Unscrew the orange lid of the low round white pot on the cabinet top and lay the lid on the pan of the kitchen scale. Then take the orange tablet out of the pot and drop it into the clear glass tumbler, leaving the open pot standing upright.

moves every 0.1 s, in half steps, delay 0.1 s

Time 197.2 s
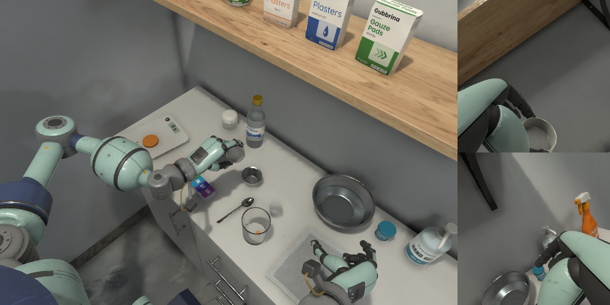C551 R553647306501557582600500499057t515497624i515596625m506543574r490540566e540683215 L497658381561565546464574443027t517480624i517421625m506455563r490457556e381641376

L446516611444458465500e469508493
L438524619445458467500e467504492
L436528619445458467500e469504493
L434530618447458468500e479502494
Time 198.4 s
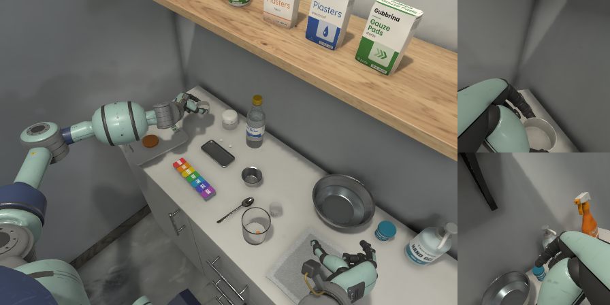C551 R553647306501557582600500499057t515497624i515596625m506543574r490540566e540683215 L473685457567564537550498413027t517480624i517421625m506455563r490457556e377646374

L520574587503488503500e626536504
L519566564
L517554542
L509534517502500501500
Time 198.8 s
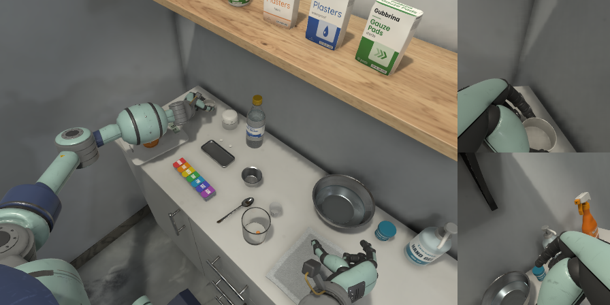C551 R553647306501557582600500499057t515497624i515596625m506543574r490540566e540683215 L476697470565565540553499415027t517480624i517421625m506455563r490457556e394651374

hold
hold
L500498494
hold
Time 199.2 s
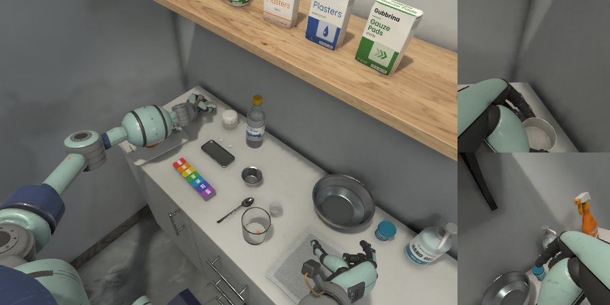C551 R553647306501557582600500499057t515497624i515596625m506543574r490540566e540683215 L477698471565564540553499415027t517480624i517421625m506455563r490457556e396652374

hold
hold
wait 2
L499496496
hold
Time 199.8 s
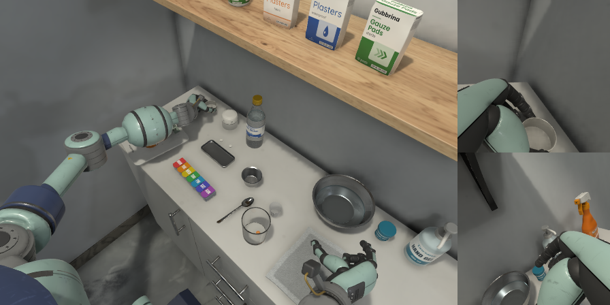C551 R553647306501557582600500499057t515497624i515596625m506543574r490540566e540683215 L477699471565564540553499415027t517480624i517421625m506455563r490457556e397652374

hold
hold
L495498494
L492498493
L491500495502500501500
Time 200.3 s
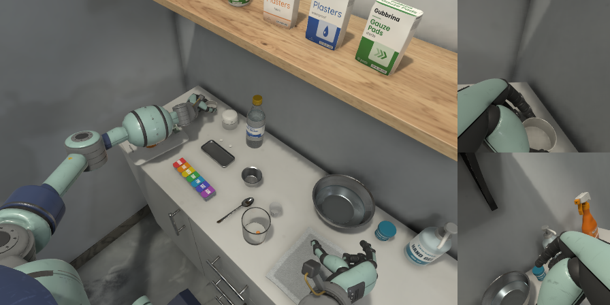C551 R553647306501557582600500499057t515497624i515596625m506543574r490540566e540683215 L477699471565564540553499415027t517480624i517421625m506455563r490457556e396652374

L493502496
L497504495
L497506495
L497506495
